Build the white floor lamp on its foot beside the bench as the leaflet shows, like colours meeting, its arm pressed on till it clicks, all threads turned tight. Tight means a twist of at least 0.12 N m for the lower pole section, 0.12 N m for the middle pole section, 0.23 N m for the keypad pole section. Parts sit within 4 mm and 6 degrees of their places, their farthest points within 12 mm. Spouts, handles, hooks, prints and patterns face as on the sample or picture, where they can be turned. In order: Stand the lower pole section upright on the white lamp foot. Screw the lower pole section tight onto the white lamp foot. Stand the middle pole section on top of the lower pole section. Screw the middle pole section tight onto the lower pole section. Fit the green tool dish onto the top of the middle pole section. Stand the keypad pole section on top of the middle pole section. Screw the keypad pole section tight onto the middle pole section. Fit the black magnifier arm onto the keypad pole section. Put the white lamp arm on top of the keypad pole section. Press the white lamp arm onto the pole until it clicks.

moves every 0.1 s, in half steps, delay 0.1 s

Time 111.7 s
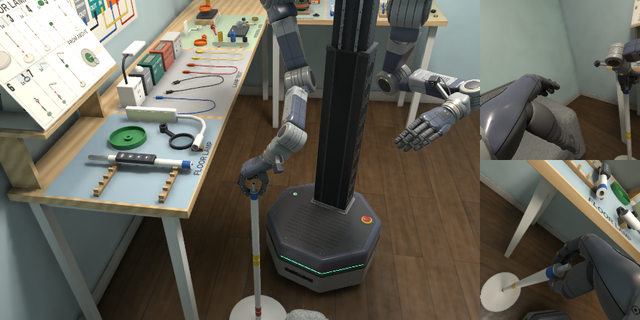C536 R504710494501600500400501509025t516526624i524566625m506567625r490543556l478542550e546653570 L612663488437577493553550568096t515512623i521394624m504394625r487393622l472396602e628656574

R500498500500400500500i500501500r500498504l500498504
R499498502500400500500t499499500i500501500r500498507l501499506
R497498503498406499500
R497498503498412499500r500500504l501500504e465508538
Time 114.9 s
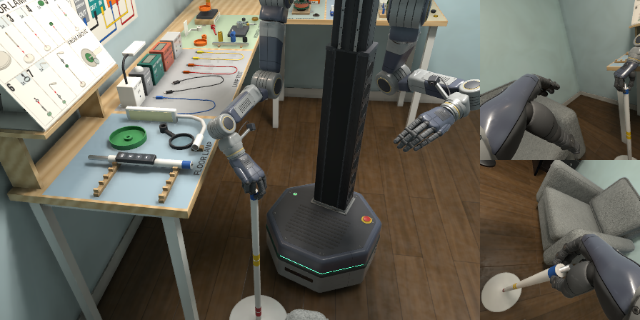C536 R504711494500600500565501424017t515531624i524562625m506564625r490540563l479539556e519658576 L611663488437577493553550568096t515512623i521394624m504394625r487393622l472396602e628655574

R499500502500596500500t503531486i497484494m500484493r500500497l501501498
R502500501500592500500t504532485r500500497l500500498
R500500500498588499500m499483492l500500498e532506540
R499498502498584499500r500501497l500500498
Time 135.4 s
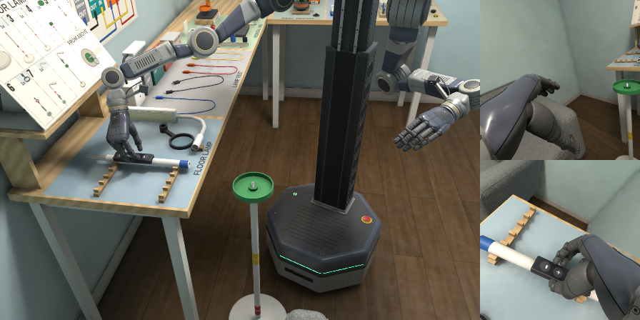C536 R412679511528596508482514403028t515526625i524565625m507571626r490540566l479539559e468613565 L611663488437577493553550568096t515512623i521394624m504394625r487393622l472396602e628655574

Rt500505500i500495500
Rt500505500i500495500
Rt500505500i500495500
Rt500505500i500495500
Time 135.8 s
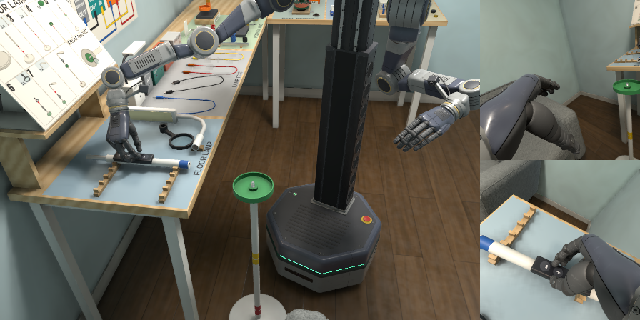C536 R413679511527596508482514403019t515532625i524559625m507571626r490540566l479539559e468613565 L611663488437577493553550568096t515512623i521394624m504394625r487393622l472396602e628655574

Rt500505500i500495500
Rt500505500i500495500
Rt500491499i500508500m500494499
Rt500479499i501524501m499502500
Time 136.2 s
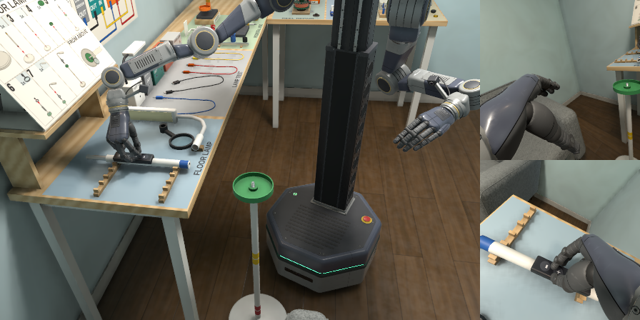C536 R412679511527596508482514403011t515536625i524553626m507572626r490540566l479539559e468613565 L611663488437577493553550568096t515512623i521394624m504394625r487393622l472396602e628655574

R503496500t500472499i501526500m499511500
Rt500482500i499520500m499515500
R503494503t500493500i499509499m500509500
R503494503m500502499
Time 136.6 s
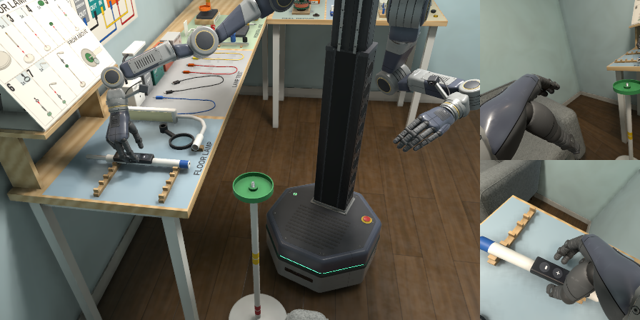C536 R412679511527596508482514403051t515512624i525578626m506580626r490540566l479539559e468613565 L611663488437577493553550568096t515512623i521394624m504394625r487393622l472396602e628655574

R504490501
R503476503m500499500
R503454503
R503424500
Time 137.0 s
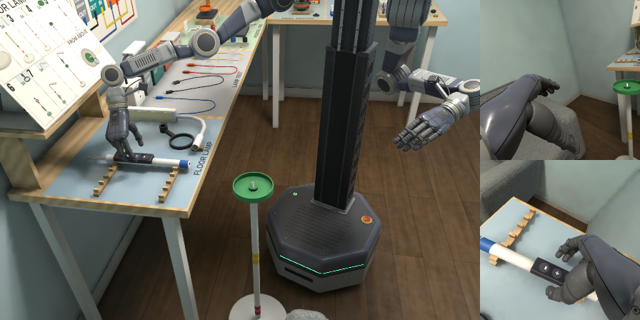C536 R412676511527596508482514403055t515512624i524581626m506582625r490540566l479539559e469614564 L611663488437577493553550568096t515512623i521394624m504394625r487393622l472396602e628655574

R503402500501500498500
R503396500
R503410503
R502438501
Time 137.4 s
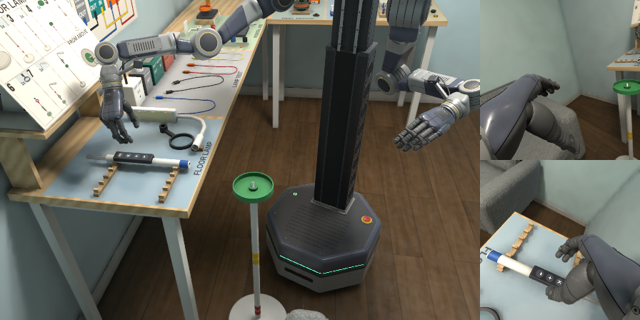C536 R412657510528596509481514403055t515512624i524581626m506582625r490540566l479539559e470612561 L611663488437577493553550568096t515512623i521394624m504394625r487393622l472396602e628655574

R503464500501500498500
R503484500
R502494501
hold
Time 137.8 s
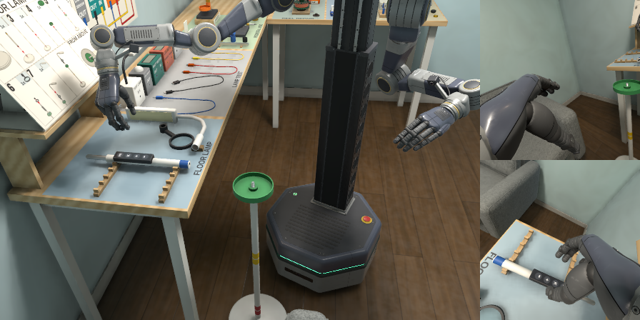C536 R413648510528595509482515403055t515512624i524581626m506582625r490540566l479539559e469608560 L611663488437577493553550568096t515512623i521394624m504394625r487393622l472396602e628655574

hold
R503500503 L502502501
R503510503e500508497 L502512501e501512498
R503526500e500524497 L502526501e501530498
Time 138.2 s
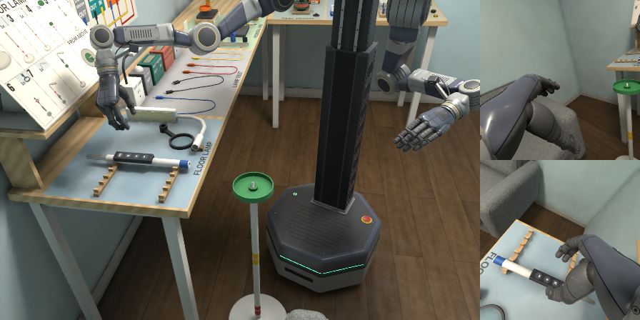C536 R412648511528595509482515403055t515512624i524581626m506582625r490540566l479539559e469608560 L611663488437577493553550568096t515512623i521394624m504394625r487393622l472396602e628655574

R503540500e498538499 L502540501e501542498
R502548501e500544500 L502548501e500542500
R502548501e500542500 L502550501e499540502
R502542501e500540500 L502544501e500540500
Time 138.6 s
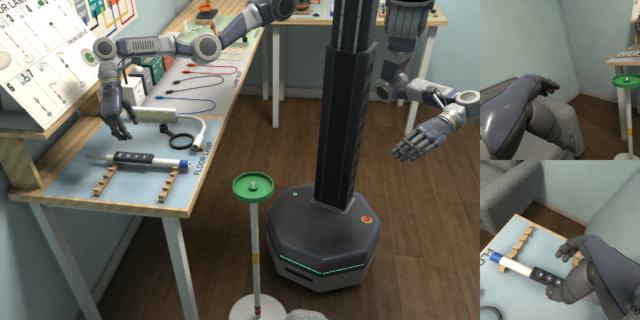C536 R412658510529595509482515403055t515512624i524581626m506582625r490540566l479539559e470616560 L611673488437577493553550568096t515512623i521394624m504394625r487393622l472396602e628663574

R503538503e499540502 L502540501e501542498
R503538503e499540502 L502538501e500542497
R502534501e498536499 L502534501e500542497
R502522501e498528499 L502522501e500538494
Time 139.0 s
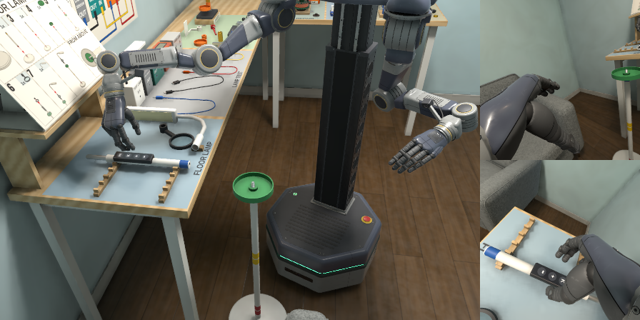C536 R412668511529595509482515403055t515512624i524581626m506582625r490540566l479539559e470626560 L611682488437577493553550568096t515512623i521394624m504394625r487393622l472396602e628672574

L502508501
hold
hold
hold
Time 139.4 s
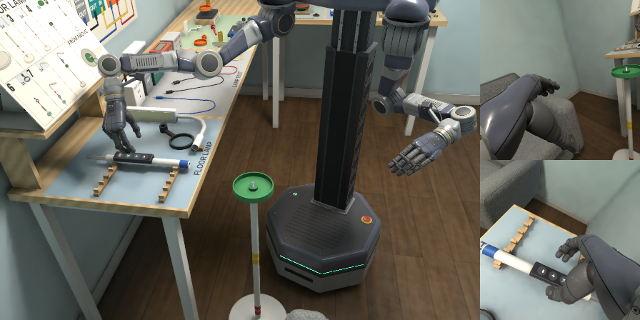C536 R412669511528595509482515403055t515512624i524581626m506582625r490540566l479539559e469629560 L611684488437577493553550568096t515512623i521394624m504394625r487393622l472396602e628677574

hold
R502518501t500505500i500495500m500495500
R503536503
R503548503t500505500i500495500m500495500
R502552501t500504500i500494500m500495500
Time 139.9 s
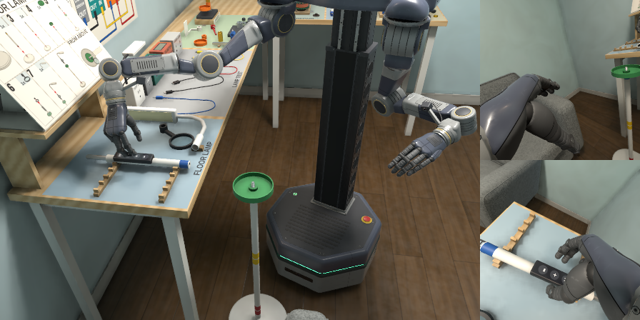C536 R413673511529595509482515403048t515515624i524578626m506578625r490540566l479539559e470631560 L611684488437577493553550568096t515512623i521394624m504394625r487393622l472396602e628677574

R502546501t500504500i500494500m500495500
R502530501t500504500i500494500m500495500
R502516501t500504500i500494500m500495500
R503506503t500504500i500494500m501495500
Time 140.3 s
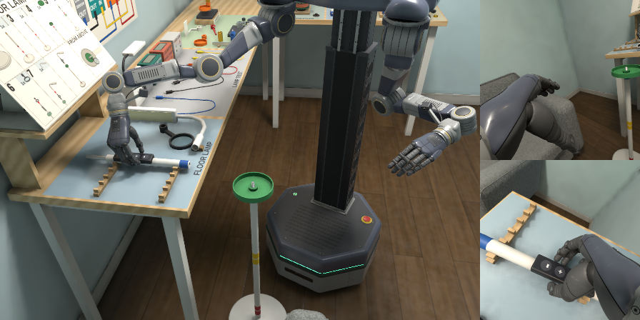C536 R412683511529595509482515403037t515520625i524571626m506572625r490540566l479539559e470634562 L611684488437577493553550568096t515512623i521394624m504394625r487393622l472396602e628677574

R503502503t500504500i500497500m501495500
Rt500505500i500500499m501500500
Rt500507499i499495499m500497499
Rt501518495i498489497m499491496r500500497l500501498
Rt502528490i498483495m499485494l501500497
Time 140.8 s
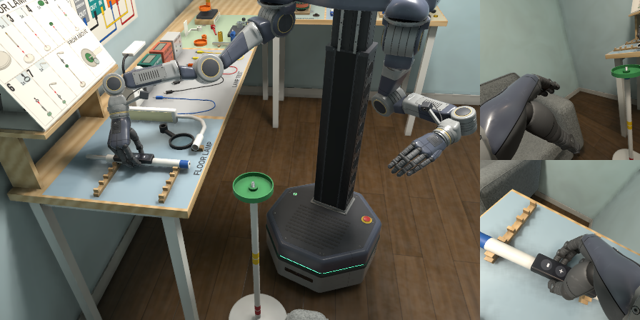C536 R413684511528595509482515403030t515524625i524569626m507569626r490540566l479539559e470634562 L611684488437577493553550568096t515512623i521394624m504394625r487393622l472396602e628677574

Rt503530490i498482495m499484494l501501497
R502498501t503530489r500500497l501501497
R502490501i497482495e497488500 L502490501e501492498
R500474503r500500497l500500498e499474502 L502476501e501478498
R502456501r500500497l500500498e498462499 L502462501e500466497
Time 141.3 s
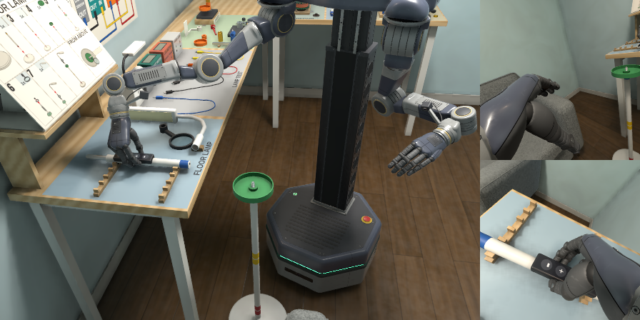C536 R413684511529595510482515403028t515525624i524568626m506568625r491540561l479540555e470633562 L611683488437577493553550568096t515512623i521394624m504394625r487393622l472396602e628676574

R503444503e500456497 L503452503e498462496
R504442501r499501497l500501498e498454499 L503450503e500462494
R503450500e497454500 L503458500e500462497
R502456501e497456500 L503462500e501460498
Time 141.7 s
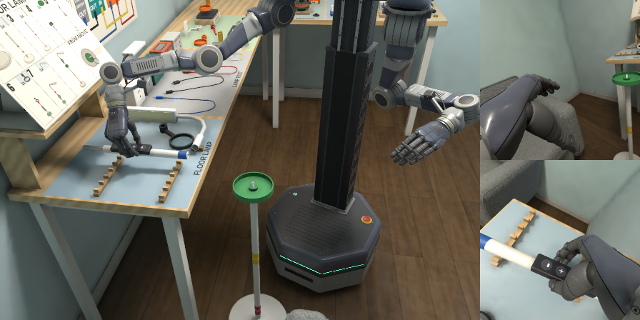C536 R413674511529595509482515403028t515525624i523567626m506568625r490540558l479540553e470625561 L611673488437577493553550568096t515512623i521394624m504394625r487393622l472396602e628668573

R502456501e499456502 L502462501e500460500
R503456503r500501499l500501499e499456502 L502460501e500460500
R503462503e499458502 L503466503e502458501
R503474503e499464502 L503478503e502464504
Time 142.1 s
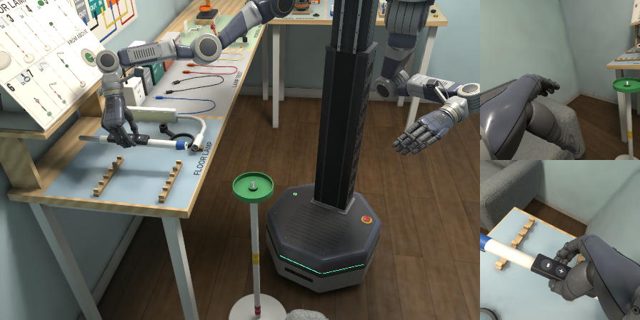C536 R412665511529595509482515403028t515525624i523567626m506568625r490541557l479541552e470616561 L611665488437577493553550568096t515512623i521394624m504394625r487393622l472396602e628659573

Re499482502
Rr500501499
hold
hold
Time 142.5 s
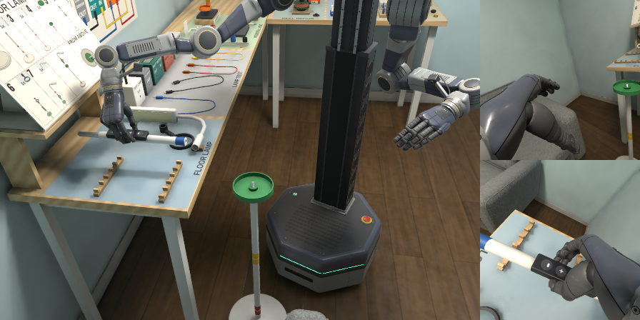C536 R412662511529595509482515403028t515525624i523567626m506568625r490542556l478542551e470612562 L611662488437577493553550568096t515512623i521394624m504394625r487393622l472396602e628654574

hold
R514494499498496509500
R528494498494490516500
R548492496492486522500
